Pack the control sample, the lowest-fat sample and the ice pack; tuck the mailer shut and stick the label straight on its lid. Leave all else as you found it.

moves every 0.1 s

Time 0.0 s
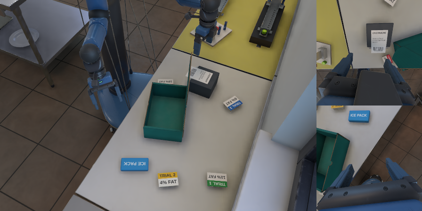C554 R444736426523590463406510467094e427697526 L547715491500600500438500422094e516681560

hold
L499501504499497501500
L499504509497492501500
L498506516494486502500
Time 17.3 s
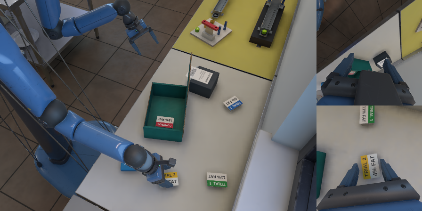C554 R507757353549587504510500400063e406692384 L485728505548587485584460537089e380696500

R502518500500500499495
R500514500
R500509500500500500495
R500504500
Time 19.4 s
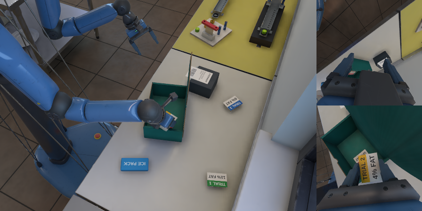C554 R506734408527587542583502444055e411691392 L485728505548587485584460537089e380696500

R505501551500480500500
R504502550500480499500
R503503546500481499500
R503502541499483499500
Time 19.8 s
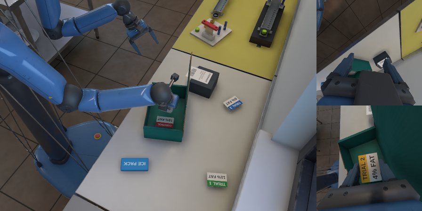C554 R508735430514587548596501471055e420688398 L485728505548587485584460537089e380696500

R502501532499486499500
R502500522500491499500
R501500511501495500500
R500500504
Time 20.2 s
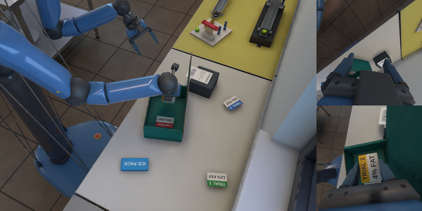C554 R509736440507587549599500487055e425685401 L485728505548587485584460537089e380696500

hold
hold
hold
R500507500
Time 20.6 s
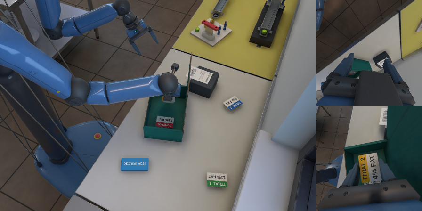C554 R509736440506587549599500487055e425685402 L485728504548587485584460537089e380696500

R500515501
R501523501500500499500
R501529501
R501533502
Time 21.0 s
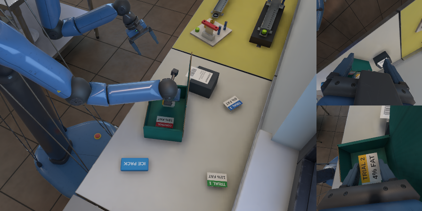C554 R509746441507587550599500487055e426684402 L485728505548587485584460537089e380696500

R501533502
R500528501
R500522501
R500516500
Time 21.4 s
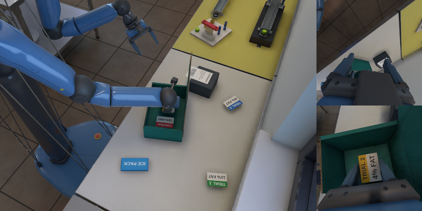C554 R509758442507587550599500487055e430682403 L485728505548587485584460537089e380696500

R499512500500501500512
R500506500
hold
hold
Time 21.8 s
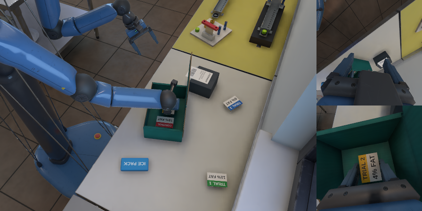C554 R509762442507587550599500486065e431681403 L484728504548587485584460537089e380696500

hold
hold
hold
hold
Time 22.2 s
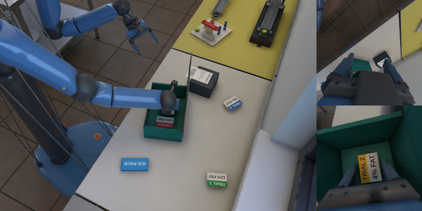C554 R509762442507587550599500486067e431681403 L485728505548587485584460537089e380696500

hold
R500491498
R499482496500502500500
R496477489500507500500
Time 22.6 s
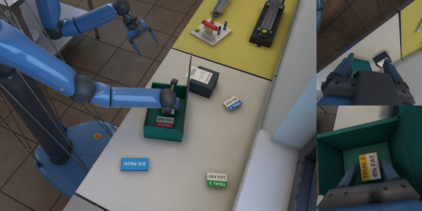C554 R509759441508587549599499486067e429683402 L485728505548587485584460537089e380696500

R492475480500512500500
R488473471500516501500
R485472465500520501500
R483474462499522501500
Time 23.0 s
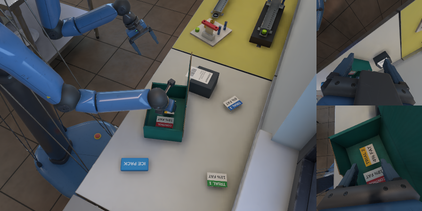C554 R504746429519587546592500462067e413691398 L485728505548587484584460537089e380696500

R481477461499523501504
R479480459500524501500
R477485458500524501500
R475491457499524501500
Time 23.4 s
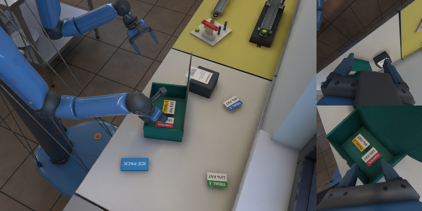C554 R495737411533587536573501432071e397695395 L485728505548587484584460537089e380696500

R474498456499524501500
R474504456500524502500
R474510457499524502500
R475515457499524502500
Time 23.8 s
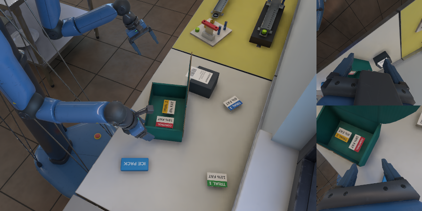C554 R485737394541588524548501412071e382697396 L485728504548587484584460537089e380696500

R477518458499524501500
R479519461498523501500
R481519466498520501500
R485515474499515501500
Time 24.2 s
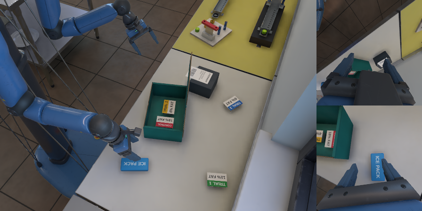C554 R474746375545589505511500401071e373696399 L485728505548587485584460537089e380696500

R490511481499511501500
R495506489499507501500
hold
hold
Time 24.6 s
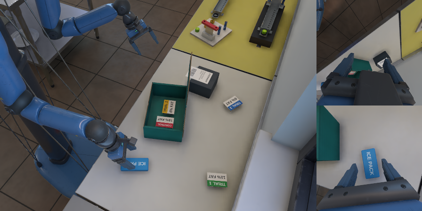C554 R471749369544590500500500400071e371696400 L485728505548587485584460537089e380696500

R500500500
hold
hold
R502508500500500500494
R504517500
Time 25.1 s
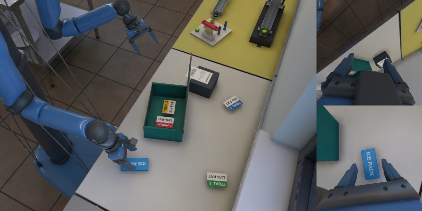C554 R472752369544590500500500400069e372696400 L485728505548587485584460537089e380696500

R504522500
R503522500501500500494
R501519501
R500515501500500500494
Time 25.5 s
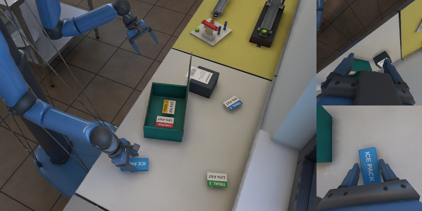C554 R473761369544590500500500400054e374696399 L485728504548587485584460537089e380696500

R500509500
R499506500500500500494
hold
hold
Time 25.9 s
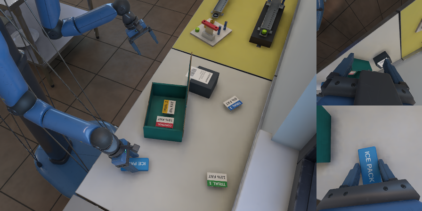C554 R473762369545590500500500400054e374696399 L484728505548587484584460537089e380696500

R501496502500498500500
R504486505500495500500
R510472509501490500500
R514464514501485499500
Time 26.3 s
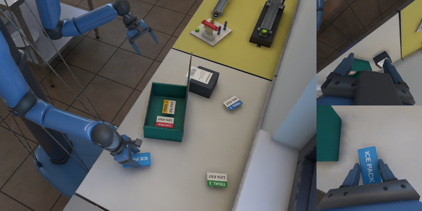C554 R476753372544589506512500401054e375697398 L485728504548587485584460537089e380696500

R518461519500480498500
R520461524500477498500
R522463529501475499500
R522468533501474499500
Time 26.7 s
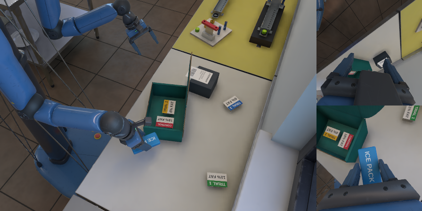C554 R484739382542588519541500409054e383697395 L485728505548587485584460537089e380696500

R522476538500473499500
R523483542500473500500
R522491544500473501500
R521497546500473500500
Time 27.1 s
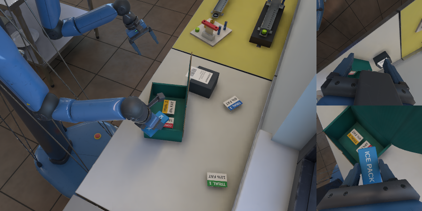C554 R495731403529589536578500438054e398695393 L485728504548587485584460537089e380696500

R521501546499474500500
R520504545499474501500
R518506541499476501500
R516507536499479500500
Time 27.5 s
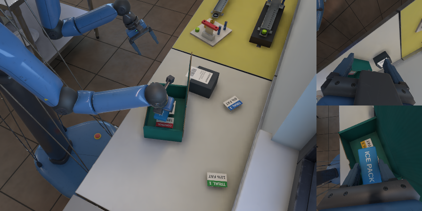C554 R504733422513590542596500472054e415690396 L485728505548587485584460537089e380696500

R512506528500484500500
R508504519500489500500
R504502510500494500500
hold
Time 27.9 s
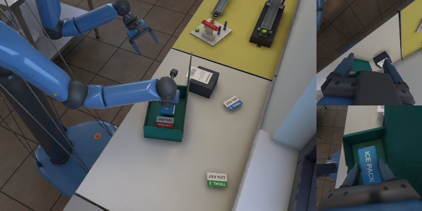C554 R507735430506590544599500486054e423686399 L485728505548587485584460537089e380696500

R500500500
hold
hold
R500509501
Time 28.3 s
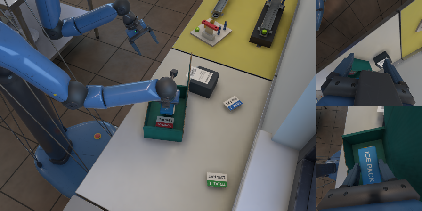C554 R507735430506590544599500486054e423686399 L485728504548587485584460537089e380696500

R500519501
R500528501500499499500
R500532502
R500532502
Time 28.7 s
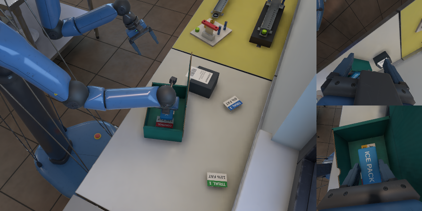C554 R507749431506590544599500487054e424686399 L485728505548587485584460537089e380696500

R500528501
R500521501
R500515500499500500512
R500507500
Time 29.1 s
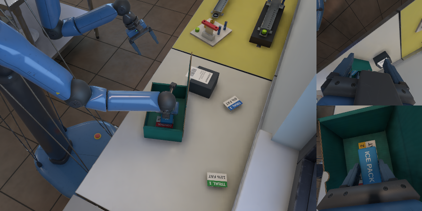C554 R507756431506590544599499487054e426684399 L485728505548587485584460537089e380696500

hold
hold
hold
hold
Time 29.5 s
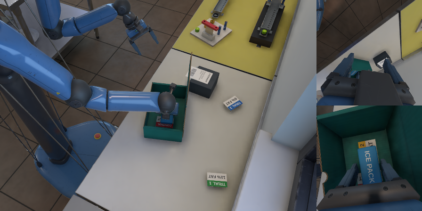C554 R507758431506590543599500487066e426684399 L485728504547587485584460537089e380696500

hold
hold
hold
R500491498500499499500 L504498498501505497500
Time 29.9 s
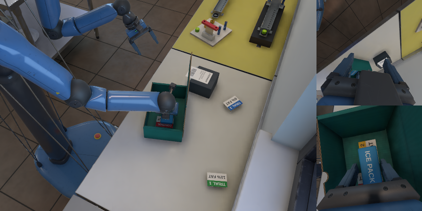C554 R507757431506590543599499487066e426684400 L485728504548586484584460536089e380696500

R499481496500496497500 L508497496503511494500
R496475491499489493500 L512495495505516492500
R493472486498482487500 L516493493506521489500
R492468480497475482500 L519492491507525487500
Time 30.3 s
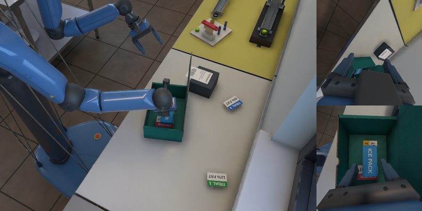C554 R505745426511590543598484508066e420688398 L491726502554581477584446508089e382696501

R493466476496469479500 L520492490508527486500
R496465474496467477500 L520491489508528485500
R498464473496466477500 L520491489508528485500
R500464472496466477500 L520492490508528485500
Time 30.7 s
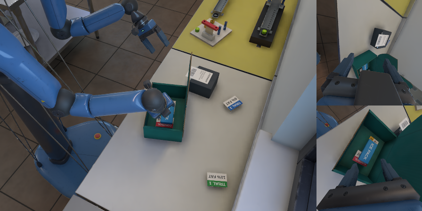C554 R503729414520587545571455555066e413691394 L500722497559571462564430468089e389697502

R502463472496466477468 L520492489508528485500
R502464472496466477500 L519492489508528484500
R503464473495466477500 L518492489508527484500
R504465473495466477500 L518492489508527484500
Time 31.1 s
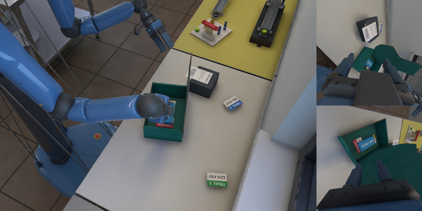C554 R504713402525582551515444581036e415690389 L509718492555563445526425439089e399697504

R506467474495466477500 L518493489508528484460
R508470474496467477500 L517493490508528484460
R510475475496467477500 L517493490508527484460
R512483477496466477500 L516493490508527484460
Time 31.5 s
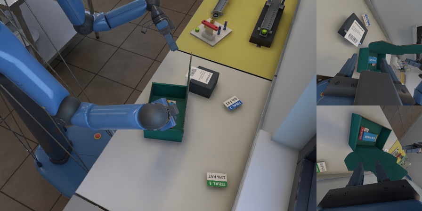C554 R508701390525576560455455577034e422685382 L516715487544559432479433429064e413695508

R514490480496466477500 L515493490508528484463
R515498483496467477500 L515494490508527484500
R515506485496468477500 L514494490507527484500
R514514489497470479500 L513494491507527485500
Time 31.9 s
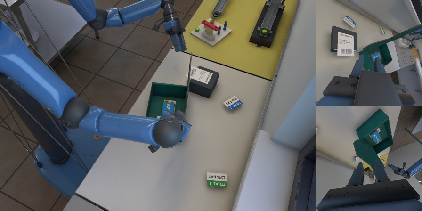C554 R515702383518572567412482544034e431678375 L523713483527558423436451441034e428690511

R513517493497472481500 L513494491508527484500
R509515496498478485500 L512494490507527484500
R505512497498485490500 L511495490507528484500
R502507498499492494500 L509495490507527484500
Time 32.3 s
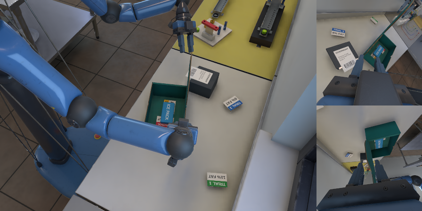C554 R518708381512571570401501516034e438672371 L529711479508562422408475471034e443682511

R500502500 L507495490507526485500
L505495490506525486500
R499500500 L505495491505523487500
L503497493504517490500
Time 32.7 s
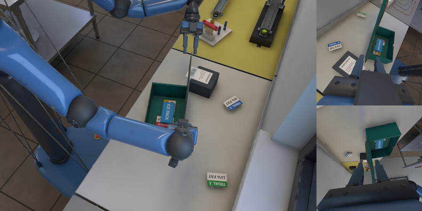C554 R518708381512570570401502515034e438672371 L531709475495568427400495502034e454674509

L502498496503512493500
L501499498502506496500
L500499499501502498500
hold
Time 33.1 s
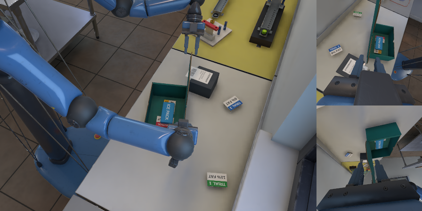C554 R518708381512570570401502515034e438672371 L531708473492571430401502514034e457672508

hold
hold
hold
R501503503497500500500 L500503498502500500500
R501506506494500501500 L499506495505500500500
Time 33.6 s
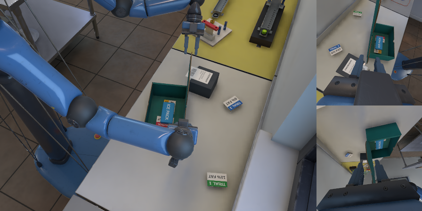C554 R519709381512572569401502515034e438672372 L531709473492572431401502513034e457672508

R501509508492500502500 L498509491508500499500
R501511510490500502500 L498511489510499498500
R501513511489500501500 L498512488511499498500
R501512511489500501500 L497512489511500499500
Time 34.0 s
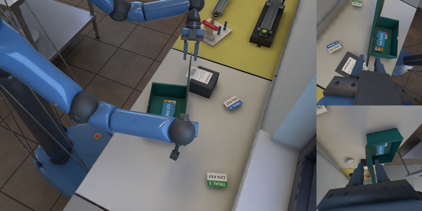C554 R519714386510581558401502515034e438674377 L531714468494581442401502513034e455674503

R501510508491500502500 L498510491508500499500
R501506506494500501466 L499506494505499499466
R501503504497500500500 L500503497503500500500
L500501499502500500500
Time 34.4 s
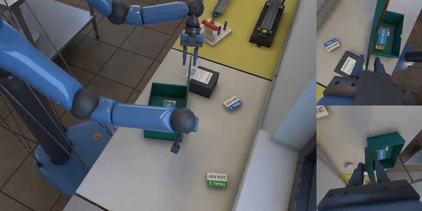C554 R520717389509586550401502514034e438675380 L530717466495586449401501512034e454674500

R500500500
hold
hold
hold
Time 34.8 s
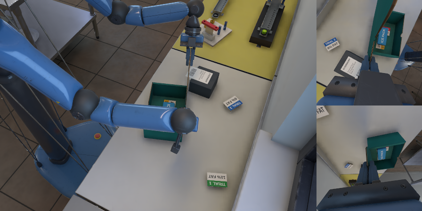C554 R520717389509587549401502514006e438675380 L530717466495587450401501512007e454674499

R497500501500505500500 L497500499500495500500
R495500501500512500500 L495500499500489500500
R492500503500518500500 L491500499499483499500
R490500504500522499500 L489500499499478499500
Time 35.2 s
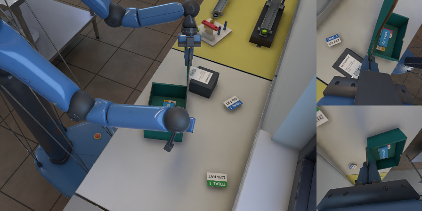C554 R518717389517586547405502530006e432680382 L529717466503586450400502497007e448679500

R489500505500525498500 L487500498499475499500
R489501506500527497500 L487501497499473498500
R489502508501527497500 L487502496498473497500
R489502509502526497500 L488502495498473497500
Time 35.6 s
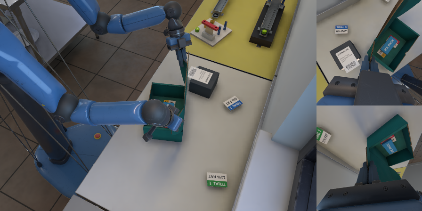C554 R513717391538585537424505565006e416689387 L523717465526585454409505458007e431689499

R489503509502526496500 L488502494498474496500
R490503510502526495500 L488503494497474496500
R490504510502525494500 L488504493496475496500
R491504510502525493500 L488504493496475495500
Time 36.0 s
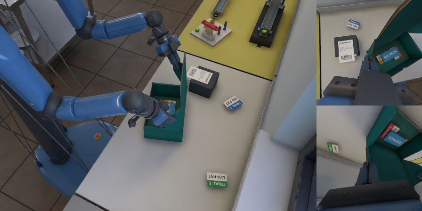C554 R509718395556580520456508590006e400695393 L518718462548580464433507426007e415694499

R491505510503524493500 L489504493495475494500
R491506511504524493500 L489505492495475494500
R492506511505524492500 L490506492494476494500
R492507510505523491500 L490506492493477493500
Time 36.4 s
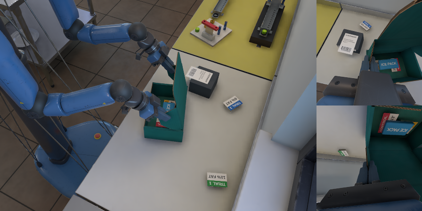C554 R505720399570572501493505600006e386697396 L513720459567572480467505406007e402696500

R492508509505520490500 L490507493493480492500
R492509508504516488500 L490509495493484490500
R491512505502509486500 L489511498494491487500
R489513503499503484500 L489512500496496485500
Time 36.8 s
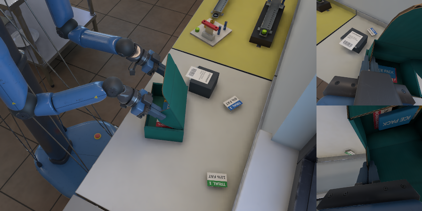C554 R502724402581557486518499598006e376697395 L509724457582557491491498400007e393697504

R488515501498501483500 L489514502497499484500
R489515501497500483500 L490514502498501483500
R492514501498499486500 L492513502498501486500
R494512500498499489500 L494511501498501489500
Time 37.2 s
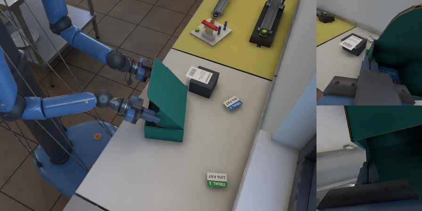C554 R497730403593534485517498599006e367696392 L505730458593535490490497401007e386696509

R495511500498499490500 L495510501499500490500
R495510500498499490500 L496509502499500490500
R496510500499500490500 L497509501499500490500
R496510499499500490500 L497509501499500490500
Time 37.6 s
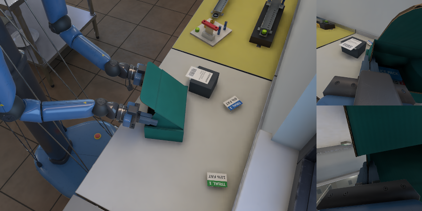C554 R496734403597518485516499599006e366695392 L503734458598519489489498401007e385696510

R497510499499500491500 L497508501499500491500
R498509500499500492500 L498507501499501492500
R498506500499499495515 L499505500499501494515
R499503500500499498500 L499502499
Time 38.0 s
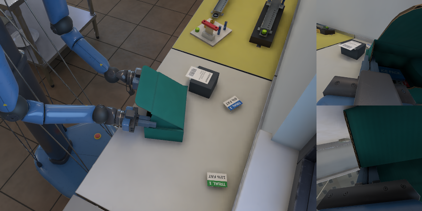C554 R494738403599506486514499599006e369696393 L502738458599507487487499401007e387696508

L499500499499500499500
hold
hold
hold
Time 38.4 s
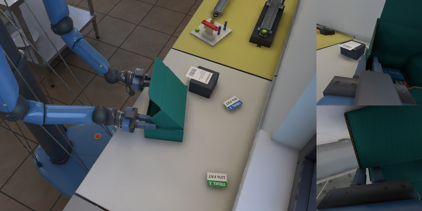C554 R494738403599506486514499599021e369696393 L502738458599505487487498401022e388696508

hold
hold
R500500500500500499500
hold
hold
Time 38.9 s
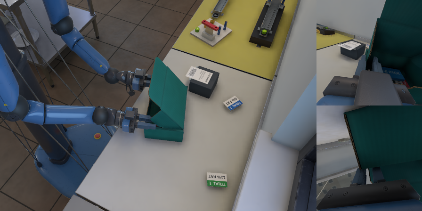C554 R494738403599505486514499599021e369696393 L502738458599506487487498401022e388696508

R492497501502501502500 L493498501500500502500
R484495502505502503500 L485496502500500504500
R479491503511503505500 L480493504499500507500
R479486503516504508500 L479489505499500511500
